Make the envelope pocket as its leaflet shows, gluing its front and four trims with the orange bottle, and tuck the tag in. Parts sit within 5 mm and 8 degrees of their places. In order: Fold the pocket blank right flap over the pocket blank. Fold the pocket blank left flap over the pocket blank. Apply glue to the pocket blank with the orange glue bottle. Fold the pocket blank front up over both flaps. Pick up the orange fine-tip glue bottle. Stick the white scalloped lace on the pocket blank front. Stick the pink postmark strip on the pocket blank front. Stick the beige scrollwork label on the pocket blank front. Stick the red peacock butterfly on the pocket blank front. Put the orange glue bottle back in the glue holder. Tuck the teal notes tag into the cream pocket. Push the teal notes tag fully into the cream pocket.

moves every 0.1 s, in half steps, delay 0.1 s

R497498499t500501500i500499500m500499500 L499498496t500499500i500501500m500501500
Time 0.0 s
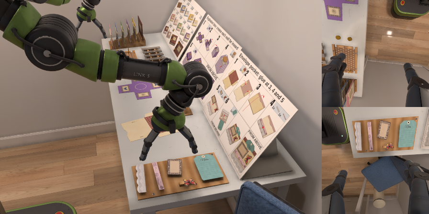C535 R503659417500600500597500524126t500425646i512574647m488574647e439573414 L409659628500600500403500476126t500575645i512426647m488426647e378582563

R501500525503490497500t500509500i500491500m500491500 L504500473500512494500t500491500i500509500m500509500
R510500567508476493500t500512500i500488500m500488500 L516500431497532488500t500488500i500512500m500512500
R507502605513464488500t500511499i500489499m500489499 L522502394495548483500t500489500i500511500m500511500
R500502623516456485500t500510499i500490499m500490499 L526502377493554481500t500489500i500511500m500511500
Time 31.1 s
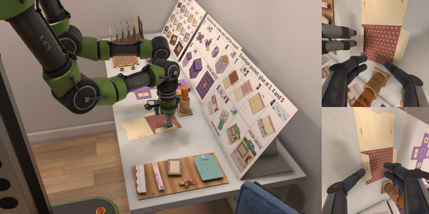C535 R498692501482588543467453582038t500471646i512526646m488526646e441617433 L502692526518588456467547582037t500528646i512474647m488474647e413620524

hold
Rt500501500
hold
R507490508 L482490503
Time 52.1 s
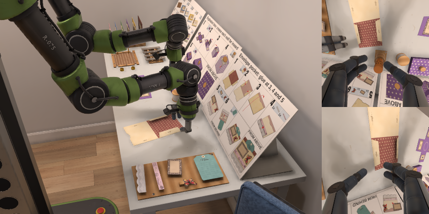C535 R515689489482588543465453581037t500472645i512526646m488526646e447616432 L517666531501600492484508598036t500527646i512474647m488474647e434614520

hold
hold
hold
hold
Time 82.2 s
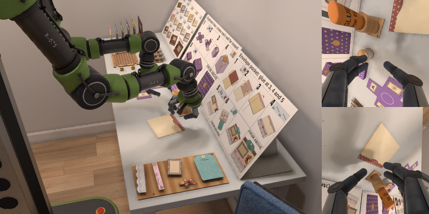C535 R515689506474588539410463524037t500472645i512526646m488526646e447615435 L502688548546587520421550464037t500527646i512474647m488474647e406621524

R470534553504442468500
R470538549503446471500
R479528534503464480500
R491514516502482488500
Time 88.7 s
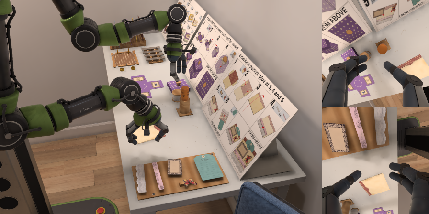C535 R483686456493599511401494490051t500465633i512533635m488533635e397618399 L518664535510599509471512405037t500527646i512474647m488474647e435613530

R477552389485496489500t500507499i500495499m500495499 L522522480483464516500
R477558399485498489500t500505498i500496499m500496499 L510512492
R483544431t500503500i500497500m500497500
Rt500505498i500496499m500496499
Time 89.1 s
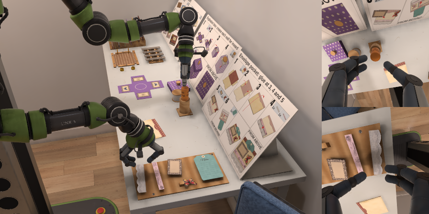C535 R480695436499600502401499488034t500474629i512526631m488526631e387615399 L522667532499600500490500400037t500527646i512474647m488474647e439611531

Rt500510495i500492497m500492497 L497498499499500498500
Rt500502499i500498499m500498499
R500500500t500505499i500495499m500495499
Rt500496504i500502502m500502502
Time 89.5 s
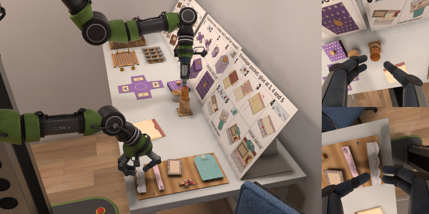C535 R480697434500600501401500488023t500481627i512521629m488521629e386615400 L522667532500600500490500400037t500527646i512474647m488474647e439611531

Rt500496503
hold
Rt500498500
hold
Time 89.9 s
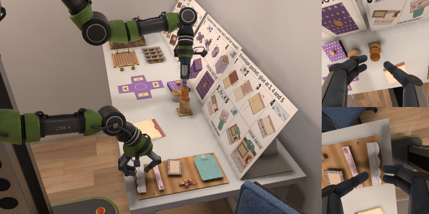C535 R480697434500600501401500488028t500477629i512522631m488522631e386615400 L521667532500600500490500400037t500527646i512474647m488474647e439611531

L500500500
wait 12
L498498501
hold
hold
L501524502
L501548502
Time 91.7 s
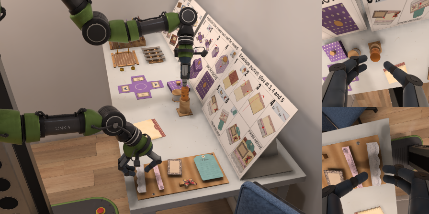C535 R480697434500600501401500488028t500477629i512522631m488522631e386615400 L522667532500600500490500400037t500527646i512474647m488474647e439611531

L501562502
L500558500
L498556501
L497552499
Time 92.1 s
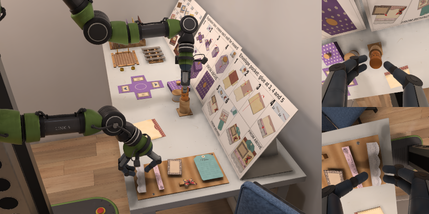C535 R480697434500600501401500488028t500477629i512522631m488522631e386615400 L522678532500600500490500400037t500527646i512474647m488474647e441610531

L496536500
hold
hold
hold
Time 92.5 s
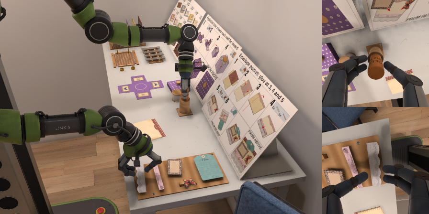C535 R480697434500600501401500488028t500477629i512522631m488522631e386615400 L522684532500600500490500400037t500527646i512474647m488474647e441610531

hold
Lt500495500i500505500m500506500
hold
Lt500495500i500505500m500506500
Lt500495500i500505500m500506500
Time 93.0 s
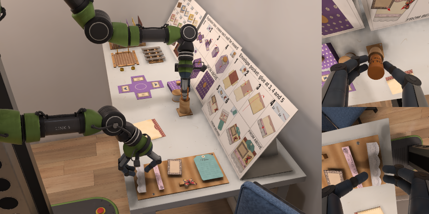C535 R480697434500600501401500488028t500477629i512522631m488522631e386615400 L522684532500600500490500400028t500523646i512478647m488478647e441610531

Lt500495500i500505500m500506500
Lt500500499i500505500m500501500
Lt500496498i500502499m500504498
Lt500489496i500506498m500508497
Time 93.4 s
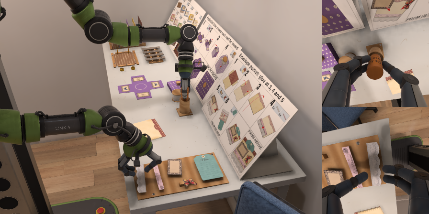C535 R480697434500600501401500488028t500477629i512522631m488522631e386615400 L522683532500600500490500400024t500522646i512481647m488481647e441610531

Lt500483494i500510496m500512496
Lt500483494i500512496m500513496
Lm500514495
Li500512495
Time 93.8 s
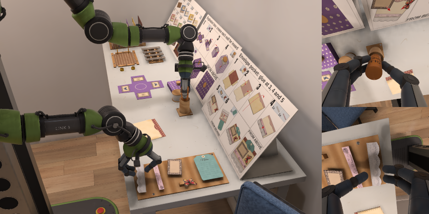C535 R480697434500600501401500488028t500477629i512522631m488522631e386615400 L522684532500600500490500400021t500520645i512481647m488482647e441610531

hold
hold
hold
hold
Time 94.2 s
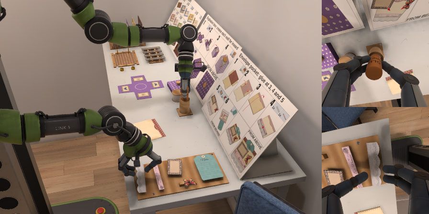C535 R480697434500600501401500488028t500477629i512522631m488522631e386615400 L522684532500600500490500400021t500520645i512481646m488482647e441610531

L500490500
L500474500
L500454500
L497438499
L497426499
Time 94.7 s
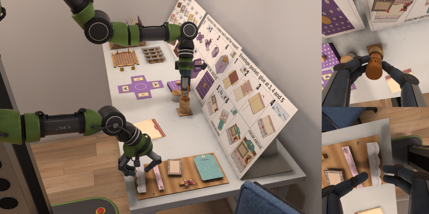C535 R480697434500600501401500488028t500477629i512522631m488522631e386615400 L522679532500600500490500400021t500520645i512481646m488482647e440610531

L496418500
L498430501
L498456501
hold
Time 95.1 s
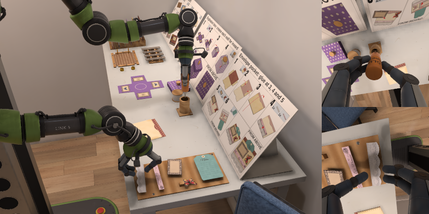C535 R480697434500600501401500488028t500477629i512522631m488522631e386615400 L522666532500600500490500400021t500520645i512481646m488482647e439611531

hold
hold
L466496468
L432494439
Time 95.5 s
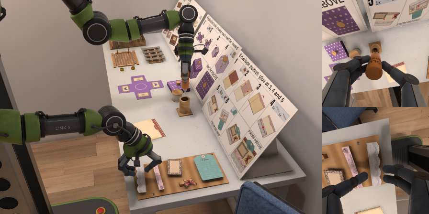C535 R480697434500600500401500488028t500477629i512522631m488522631e386615400 L521665531500600500490500400021t500520645i512481646m488482647e438611531

L406498415
L400504411
L400514413502500499500
L403522414
